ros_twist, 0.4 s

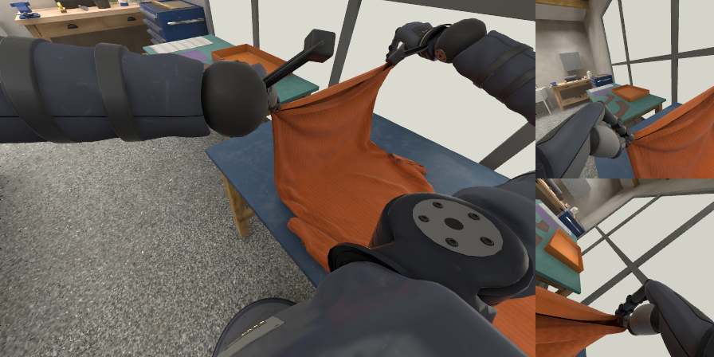R 432 -735 1115, 41 -49 -77, 76 -29 59, 0, tips 14 42 125, 23 49 125, 7 52 126, -10 43 56, -22 42 51. L 412 -271 1116, 18 -59 -79, -91 21 -36, 0, tips 12 -43 123, 22 -43 123, 7 -54 126, -10 -43 56, -22 -42 51. Base. Head -35 50. Camera 113 -45 1324, 53 -37 -77, -57 -82 0

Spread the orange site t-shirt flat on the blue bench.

right_twist: {linear: {x: 0.104, y: 0.005, z: -0.106}, angular: {x: 0.03, y: 0.08, z: 0.04}}
right_gripper: {position: 0.000}
right_thumb: {thumb_x: 0.000, thumb_y: 0.000, thumb_z: 0.000}
right_index: {index_x: 0.000, index_y: 0.000, index_z: 0.000}
right_middle: {middle_x: 0.000, middle_y: 0.000, middle_z: 0.000}
right_ring: {ring_x: 0.000, ring_y: 0.000, ring_z: 0.000}
right_little: {little_x: 0.000, little_y: 0.000, little_z: 0.000}
left_twist: {linear: {x: 0.105, y: 0.003, z: -0.105}, angular: {x: 0.03, y: 0.08, z: 0.01}}
left_gripper: {position: 0.000}
left_thumb: {thumb_x: 0.000, thumb_y: 0.000, thumb_z: 0.000}
left_index: {index_x: 0.000, index_y: 0.000, index_z: 0.000}
left_middle: {middle_x: 0.000, middle_y: 0.000, middle_z: 0.000}
left_ring: {ring_x: 0.000, ring_y: 0.000, ring_z: 0.000}
left_little: {little_x: 0.000, little_y: 0.000, little_z: 0.000}
cmd_vel: {linear: {x: 0.000, y: 0.000}, angular: {z: 0.000}}
head: {pan: 0.00, tilt: 0.00}
